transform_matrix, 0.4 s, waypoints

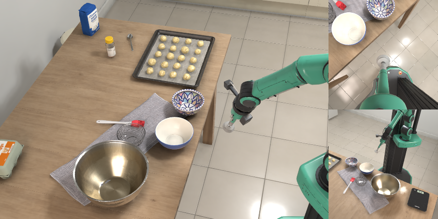R 194 -390 134, -3 -38 -92, -99 -9 8, 40. Camera 882 475 1306, -32 -64 -70, -88 48 -4
matrix: 0.113 -0.993 -0.034 0.194 -0.919 -0.092 -0.384 -0.390 0.378 0.075 -0.923 0.134; gripper: 0.040

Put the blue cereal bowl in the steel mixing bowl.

matrix: 0.067 -0.980 0.186 0.309 -0.886 -0.144 -0.441 -0.484 0.459 -0.135 -0.878 0.116
